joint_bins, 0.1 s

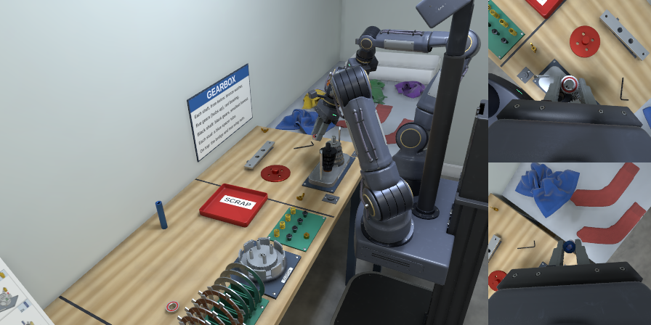R joints 6 -16 1 104 -37 73 -134, 340 -404 260, 27 -31 -91, -76 -65 0, 21. L joints -46 35 15 90 -42 83 -67, 378 -57 176, 31 27 -91, 65 -76 0, 35. Torso joints 456. Base. Camera -96 1165 860, 47 -71 -52, -86 -51 -9

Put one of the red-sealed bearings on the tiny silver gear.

128 128 128 128 128 128 128 0 121 135 130 120 130 133 134 1 128 128 128 128
